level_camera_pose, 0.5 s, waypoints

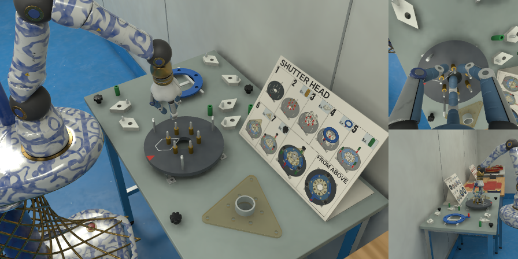R -113 860 997, 4 98 18, 99 -2 -14, 21, tips 0 -19 146, 16 9 146, -16 9 146. Base. Camera 994, -3 69 73, 100 4 0
R472715499504598518599498486021t500500500i500500500m500500500 B500500500

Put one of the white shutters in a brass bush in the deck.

R449715523502600510584493554021i500500501m500500501
